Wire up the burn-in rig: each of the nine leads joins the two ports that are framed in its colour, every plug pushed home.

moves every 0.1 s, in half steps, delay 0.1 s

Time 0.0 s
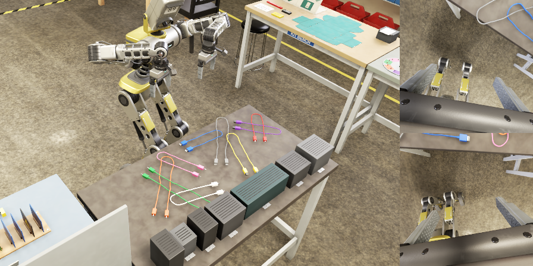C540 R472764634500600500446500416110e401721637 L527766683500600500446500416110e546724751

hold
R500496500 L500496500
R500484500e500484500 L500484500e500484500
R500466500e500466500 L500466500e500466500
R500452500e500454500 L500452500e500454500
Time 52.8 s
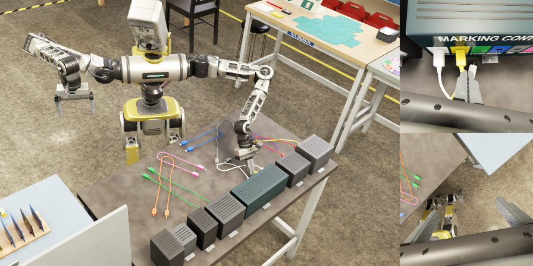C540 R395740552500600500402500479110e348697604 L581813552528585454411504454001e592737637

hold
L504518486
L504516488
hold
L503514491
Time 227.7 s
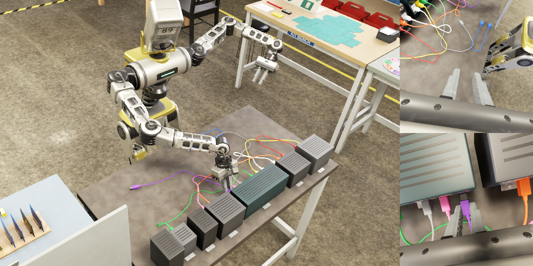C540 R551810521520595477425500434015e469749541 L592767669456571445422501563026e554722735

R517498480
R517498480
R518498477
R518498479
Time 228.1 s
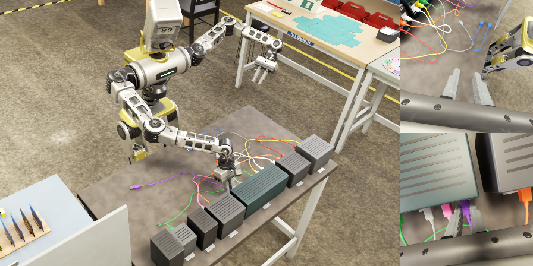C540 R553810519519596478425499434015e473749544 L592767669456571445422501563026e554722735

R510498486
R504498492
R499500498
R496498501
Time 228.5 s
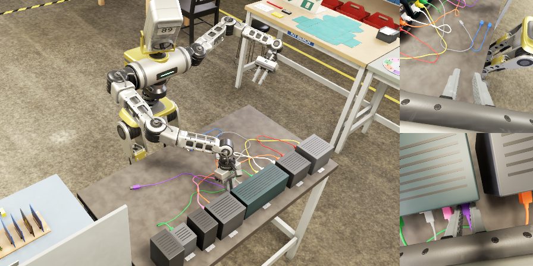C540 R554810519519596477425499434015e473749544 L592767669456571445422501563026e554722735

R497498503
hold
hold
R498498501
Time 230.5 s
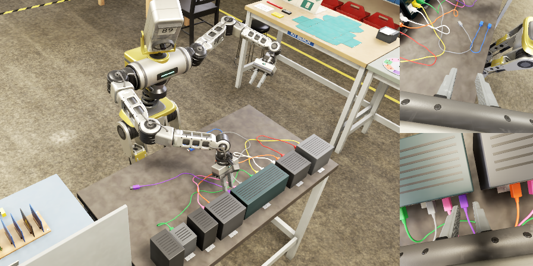C540 R548802521521595476427500432026e464746537 L586770663456572446423501564037e552721735

R391454502494476494500 L423542431505504496500
R380464499494468494500e352482454 L419544426504506494500
R375468499493464492500 L416544424506506494500
R375470499494462489500 L416544422508506493500
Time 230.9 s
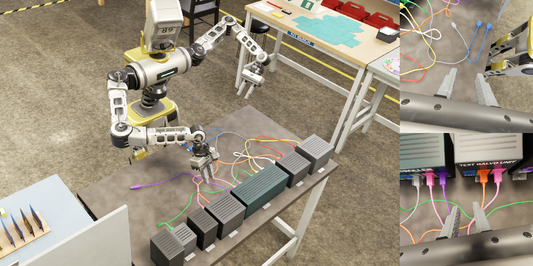C540 R527794521530592477440500420026e443744529 L571779649457575450425501566037e553721735

R378472500494458489500 L416544422508506493500
R382472499494456489500 L416544424506506494500
R382472499496456489500 L416544424506506494500
R382472499498456486500 L416544424508506493500
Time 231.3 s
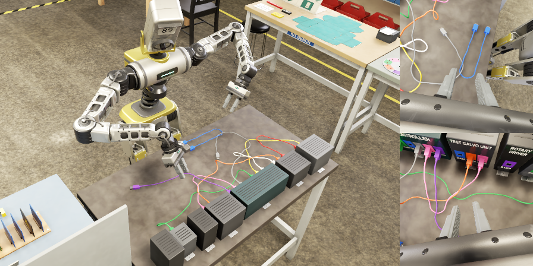C540 R501787521544588484466500406026e409741529 L553788633458580457429501570037e563727728

R384472498498454486500 L418544424508506493500
R384472498498454486500 L418544424506506494500
R384470498499454485500 L418546424506504494500
R384470498501456485500 L419544426506504494500e531588370
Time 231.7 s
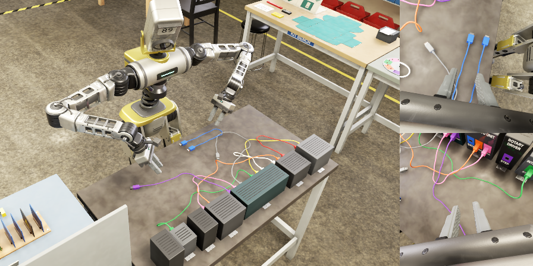C540 R476781521556583498498499400026e380736544 L535798617460584463432500574037e576745709

R381470497504456486500 L424544430504504494500
R381470497504458486500e454488559 L436544439503502495500
R379470497504460488500e466498549 L452540457501502497500
R379470497504464488500 L470532474
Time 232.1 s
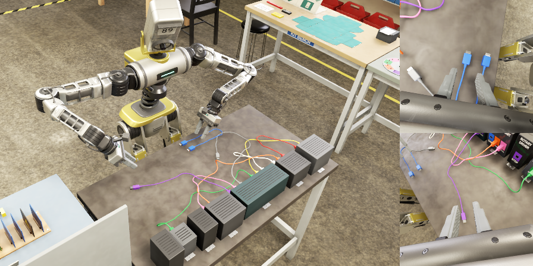C540 R448774521562576521532500405026e364731562 L518808602462586467434500575037e579764680

R384470498505468490500 L487518487
R394474497504472494500 L497506497
R415480498503480497500
R441486498503488497500
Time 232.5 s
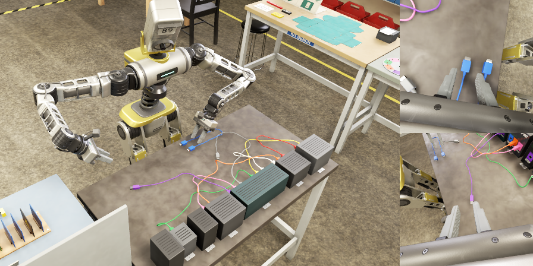C540 R428768521562571534549499413026e362731566 L517810601462586467434500575037e579767678

R470494499 L500500500
R491500499
hold
hold
hold
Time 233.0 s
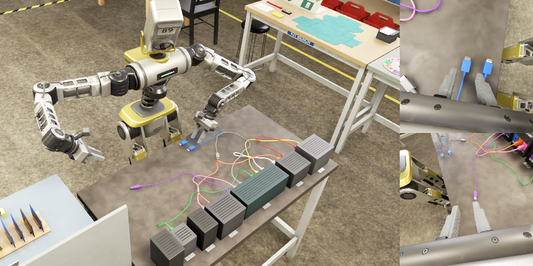C540 R422767521561570536552499414026e362730567 L517810601462586467434500576037e579767678

L499504498
L494520494
L487536487502502499500
L484540484
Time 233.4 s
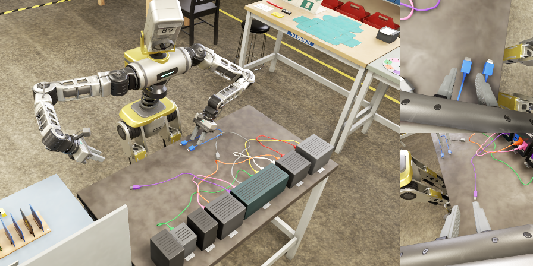C540 R422767521561570536552500414026e362730567 L515814599462587468435500576037e578769676

L487534485
L489524493
L494514496
L497508497
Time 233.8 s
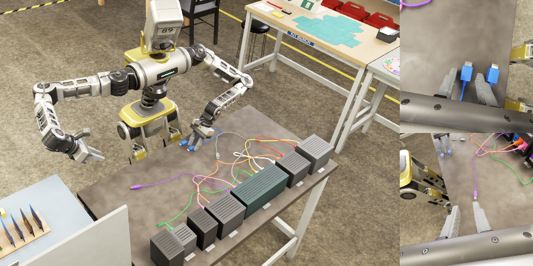C540 R422767521561570536552500414026e362730567 L513820597462587468435500576037e576772674

hold
hold
L500500500500500500463
hold
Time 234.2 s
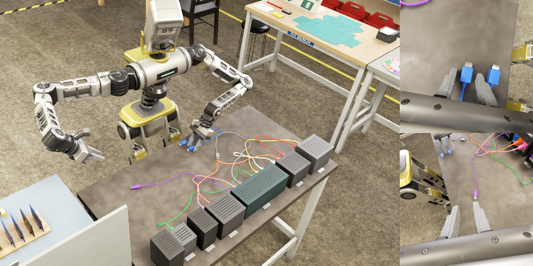C540 R422767521561570537552500414026e362730567 L513820597462587468435500576026e575773673

hold
hold
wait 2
L503476497
L508452493500496500500
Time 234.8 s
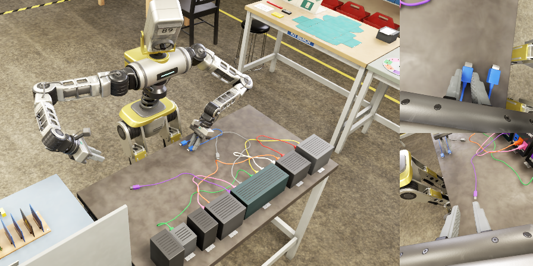C540 R422767521561570537552500414026e362730567 L513820597462587468435500576019e575773673

L521434481500482500500
L535428465500466500500
L550436452500452500500
L559450443500446500500
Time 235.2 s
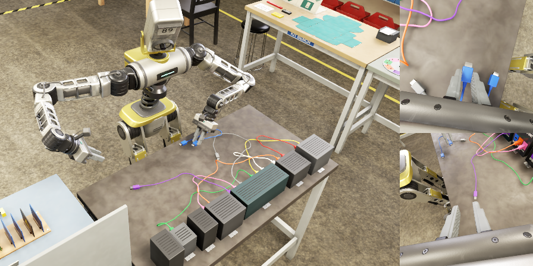C540 R422767521561570536552500414026e362730567 L520805590470587460420500560019e578768670

L562468440500442500500
L562480440500440500500
L561488442498440501500
L561494442499440498500
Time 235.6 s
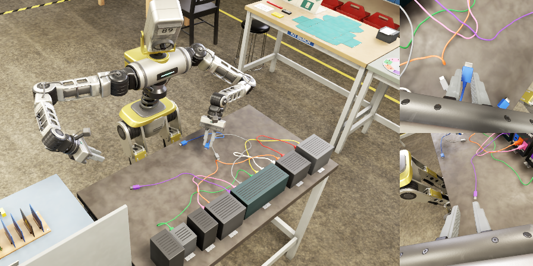C540 R422767521561570536552500414026e362730567 L532800579487587452403499526019e578767665

L559498443499440498500e489500453
L559500443500440500500
L561502442500440500500
L564504439500442500500
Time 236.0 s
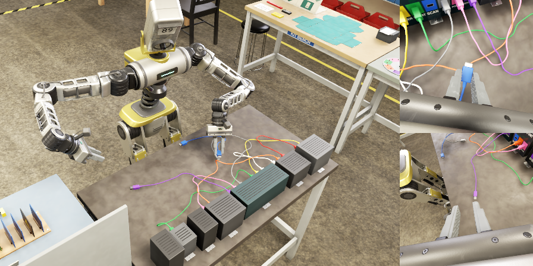C540 R422767521561570536552500414026e362730567 L546799565511587452403500477019e574768653

L567508436500442500500
L569516433499446498500
L568526431499454498500
L563534435499464498500
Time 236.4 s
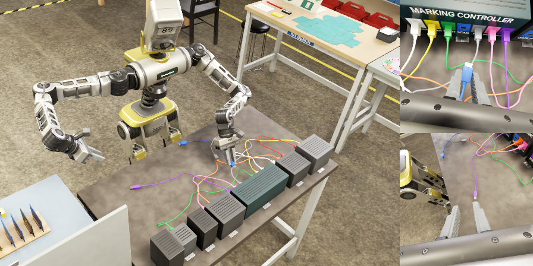C540 R422767521561570536552500414026e362730567 L561803551529587460419500441019e568768640

L551536450498480501500
L535532465
L517518482
L504506494
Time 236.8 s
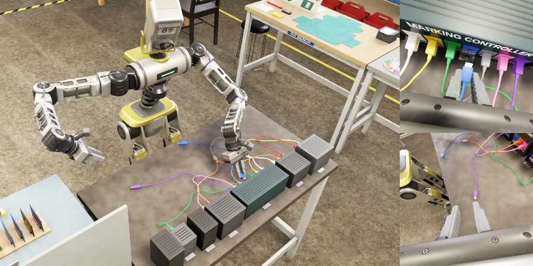C540 R422767521561570536552500414026e362730567 L568809543532587463425500434019e564768634

hold
hold
hold
hold
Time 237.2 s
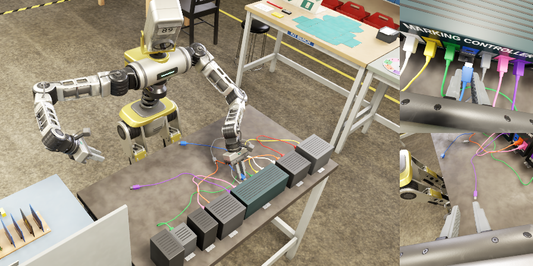C540 R422767521561570536552500414026e362730567 L568809543532587462425499434019e564768634

hold
L511502490
L521504481501500497500
L522502478
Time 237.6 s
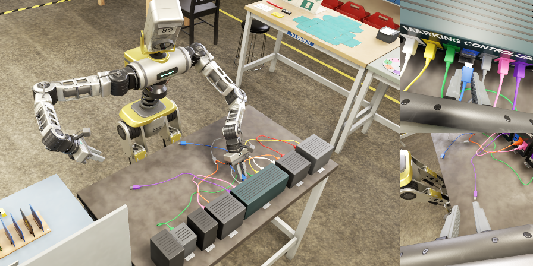C540 R422767521561570536552500414026e362730567 L571810541533587463425500434019e563768632

L517500482500500500500
L516498484
L515498482
L517500480e497484484
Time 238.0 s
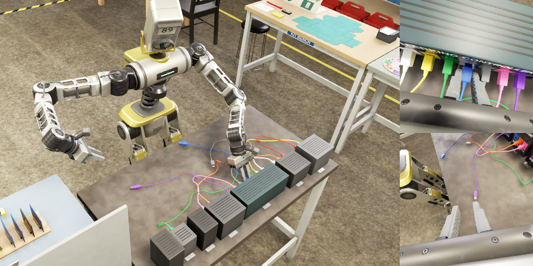C540 R422767521561570536552500414026e362730567 L573809538532587463425500434019e562766630

L518502479
L518502479
L515500482
L512500486
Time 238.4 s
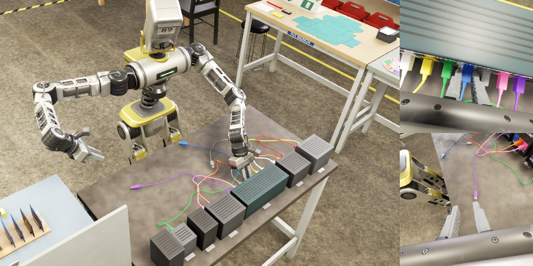C540 R422767521561570536552499414026e362730567 L574809537532588465425501434019e561764628

L508500491
L503500497
L500500500
L498500501
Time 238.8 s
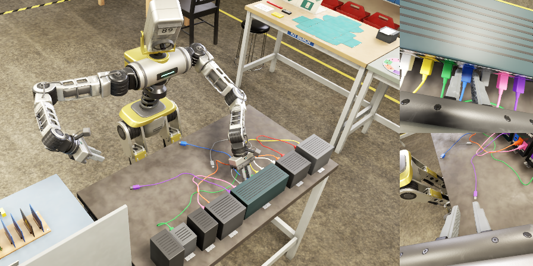C540 R422767520561570536552500414026e362730567 L574810537532587463425500434019e562765629

hold
hold
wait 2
L498500501500500500510
hold
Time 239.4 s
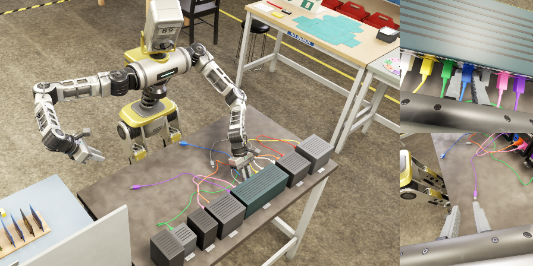C540 R422767520561570537552500414026e362730567 L574810537533587463425500434019e562765629

hold
hold
R512504504501502502507 L498490507
R533510512499508503500 L491472518
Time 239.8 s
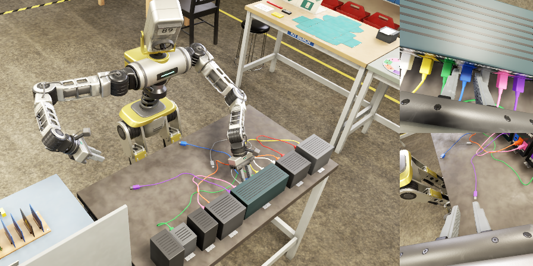C540 R423767521561570536551500414026e362730567 L574809537533587463425500434029e563765629

R563518519499516503500 L490454541499504498500
R594528524497524503500 L494444571497512499500
R618532525497532505500 L505450597497520499500
R630534525497540505500 L514460613497528497500
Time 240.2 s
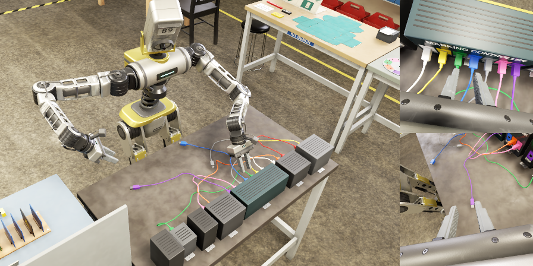C540 R438772524563572527540500408033e361730568 L573799548532586460421500438029e568765637

R630534523497544505500 L518468618495532497500
R623532523497546505500 L520470618495534497500e542480642
R613528524498544507500 L519472610495536497500e531468639
R602526523499542504500 L516474600495536497500
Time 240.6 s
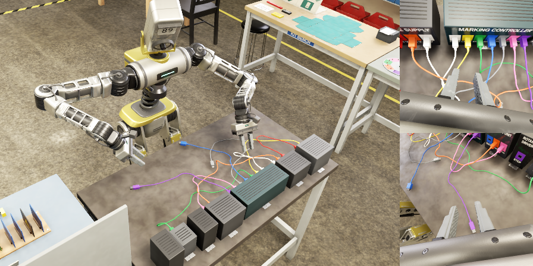C540 R464779529565576506509500400033e365730562 L576792572523584450409500458029e579763664

R594524524499542504500 L514478594495534497500
R587524528499542504500 L515476592494534500500
R582524532502542506500 L515476592494536500500
R581526536502544506500e611544422 L517476596494538500500
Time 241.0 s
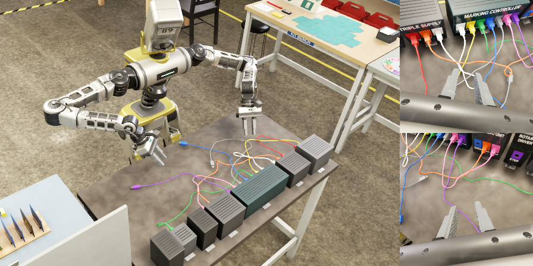C540 R484785535560579487480499402033e377736547 L579787593510581442402500482029e581755692

R584528544502550506500e645550423 L518474606494542500500
R587526554502554506500e672558433 L520470611492544501500
R584528563504554505500e691562459 L520470613492544501500
R577530569504552505500e692560488 L520470613492542502500
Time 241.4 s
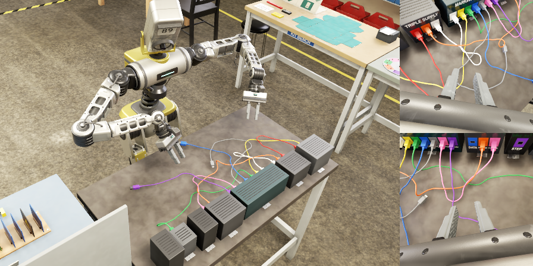C540 R502791546548582469447499415033e406747531 L583781615492578438401500513029e572737717

R574532577506550504500e686554517 L519470616492542502500
R574534583506548504500e678550541 L519466616490542503500e452460539
R574536590506546504500e664536558 L518466618492540502500
R572540592506542504500e650506565 L518468620493538504500
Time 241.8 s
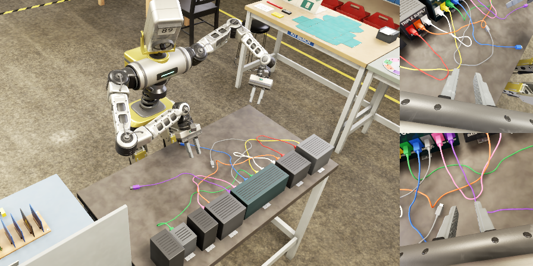C540 R520799564529585456418499443033e454760537 L588774643471574439410501544029e558721731

R572542584505536503500e631478566 L517470616495534504500
R566544567504528501500e602472561 L513474605497528503500
R548544539504518499500e562480543 L510480581499520503500
R530538513502510499500e529496524 L506486557499514503500
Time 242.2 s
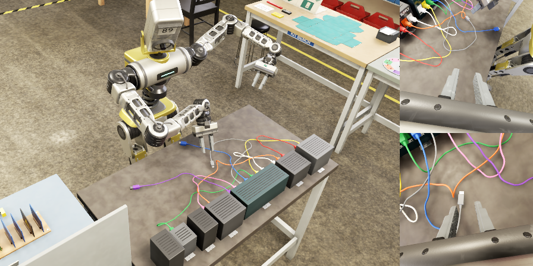C540 R532807577519586453408499461033e474757547 L591768663459571443420501559029e554719733

R513522500 L503494528
hold
hold
R500500500
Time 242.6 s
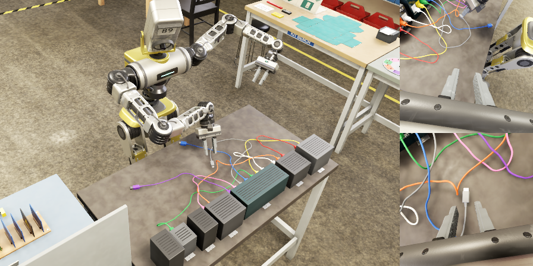C540 R535811578517586453407499464033e478757550 L592767668456570444422501563029e554719734

hold
hold
R504512492
R508528480502502499500
R509536476
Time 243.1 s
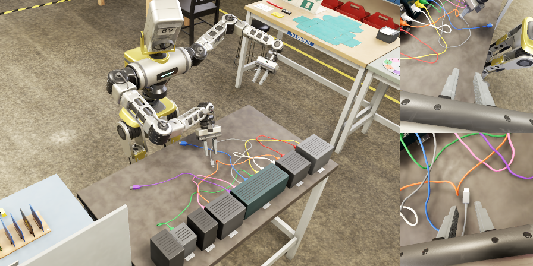C540 R535813577518587453407499464033e477757550 L592767668456571445422501563029e554719734

R508534479
R506526485
R505518490
R503512495
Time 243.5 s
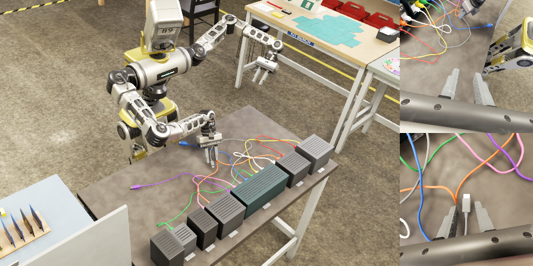C540 R537819573517587454407500465033e475760550 L592767668456571445422501563029e554719734

hold
hold
R500500500499500498467
hold
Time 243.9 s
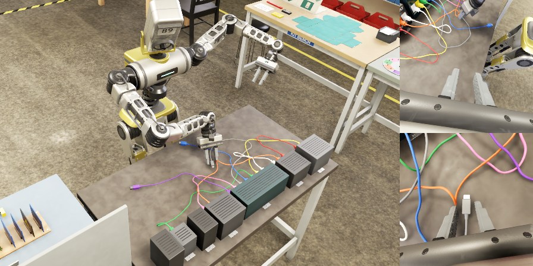C540 R537820572518587454407500464032e475760550 L592767668456571445422501563029e554719734

R500500500500500500500
hold
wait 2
R497478497
R495452491e497472484
